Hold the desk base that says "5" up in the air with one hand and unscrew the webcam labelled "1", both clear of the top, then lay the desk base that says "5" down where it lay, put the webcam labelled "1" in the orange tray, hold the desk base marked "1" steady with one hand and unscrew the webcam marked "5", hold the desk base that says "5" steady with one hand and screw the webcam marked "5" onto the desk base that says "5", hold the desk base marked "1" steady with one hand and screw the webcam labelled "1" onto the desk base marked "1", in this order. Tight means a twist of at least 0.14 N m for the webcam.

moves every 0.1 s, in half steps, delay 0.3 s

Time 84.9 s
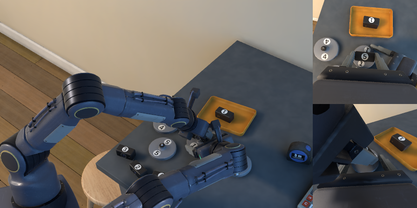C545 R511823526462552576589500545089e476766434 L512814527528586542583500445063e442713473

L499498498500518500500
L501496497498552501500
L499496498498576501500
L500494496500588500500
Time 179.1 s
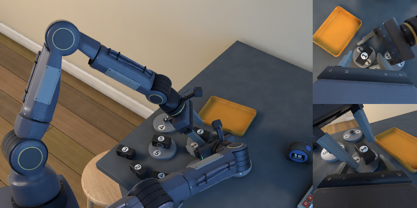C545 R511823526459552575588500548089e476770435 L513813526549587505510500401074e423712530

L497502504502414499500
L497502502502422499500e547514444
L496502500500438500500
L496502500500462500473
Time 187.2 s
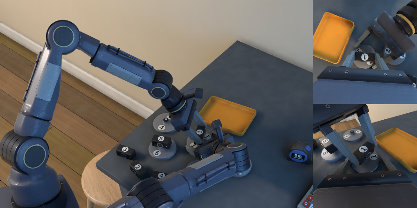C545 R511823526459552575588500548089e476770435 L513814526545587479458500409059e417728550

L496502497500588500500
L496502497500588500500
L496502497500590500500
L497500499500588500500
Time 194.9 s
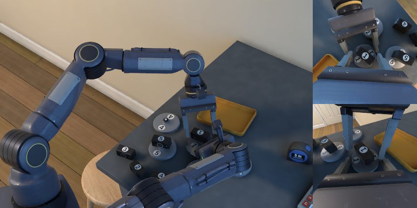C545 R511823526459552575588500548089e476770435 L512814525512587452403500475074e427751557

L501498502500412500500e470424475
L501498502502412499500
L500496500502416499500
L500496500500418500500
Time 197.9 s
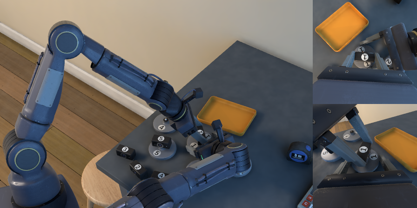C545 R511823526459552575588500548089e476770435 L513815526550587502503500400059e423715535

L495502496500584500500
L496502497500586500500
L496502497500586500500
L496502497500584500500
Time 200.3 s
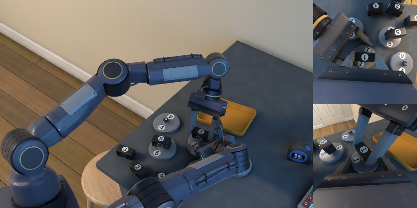C545 R512823527461552576589500546089e476769435 L511815525472586458417500556059e449761541

hold
hold
L495498496500504500500
hold
R495494496 L496494497
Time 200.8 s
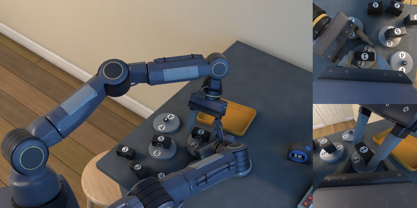C545 R512823526459552575588500548102e476770435 L511815526471587459418500557072e450761541

R495480496 L498480497
R495462496 L495464498
R494442490 L482450505
R491432480 L470440512
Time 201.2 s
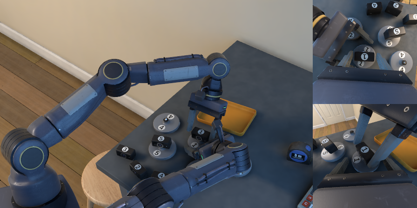C545 R511822526459552575588500548104e476768435 L511814526471587459418500558072e450760541

R489430465 L459436516e466468526
R484432451e494414469 L453436519e462470530
R484442447 L458442519e465466520
R484454451 L463448516e473460508
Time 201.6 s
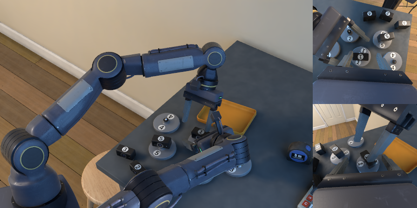C545 R510809522459552575588500548104e476754431 L506802528471587459418500558072e444753545

R489466460 L470458512e479466503
R490472466 L475468509
R493478474 L481476506
R493484483 L488482502
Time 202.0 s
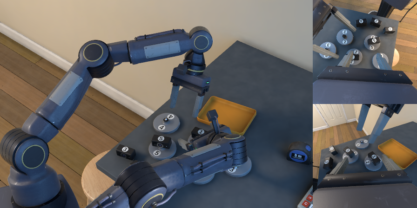C545 R507799513459552575588500548104e474739423 L498791532471587459418500558072e437745548

R495494491 L493490499
hold
hold
hold
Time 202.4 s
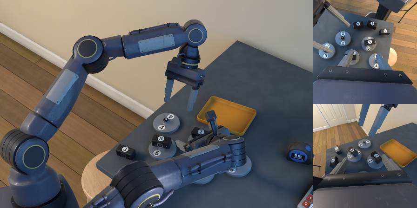C545 R506796509459552575588500548104e473735420 L495787534471587459418500558072e434742549

hold
hold
hold
L498498497
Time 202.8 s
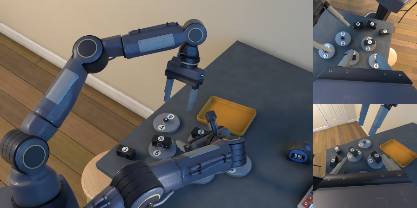C545 R506796509459552575588500548104e473735420 L495787534471587459418500558072e434742549

hold
hold
L498498497
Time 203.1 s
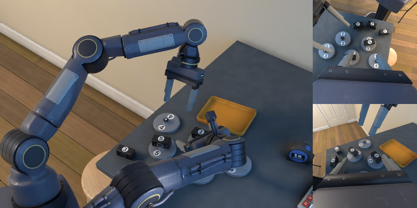C545 R506796509459552575588500548104e473735420 L495787533471587459418500558072e434742549

done
